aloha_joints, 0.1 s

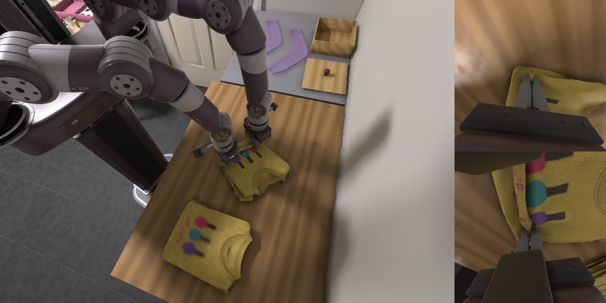R joints -43 87 2 65 0 27 -27, 406 133 22, -1 0 -100, 93 -36 -1, 8. L joints 10 83 -4 90 1 10 -121, 462 261 24, 1 0 -100, 94 -34 1, 6. Torso joints 871. Base. Camera 647 -128 728, -32 37 -87, 83 56 -7
[0.177, 1.452, -0.066, 1.567, 0.013, 0.178, -2.110, 0.06, -0.748, 1.512, 0.032, 1.132, 0.008, 0.468, -0.465, 0.08, 0.871, 0.000, 0.000, 0.000]

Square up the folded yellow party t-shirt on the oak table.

[0.187, 1.439, -0.049, 1.596, 0.016, 0.147, -2.001, 0.00, -0.733, 1.527, 0.025, 1.105, 0.006, 0.488, -0.610, 0.05, 0.870, 0.000, 0.000, 0.000]
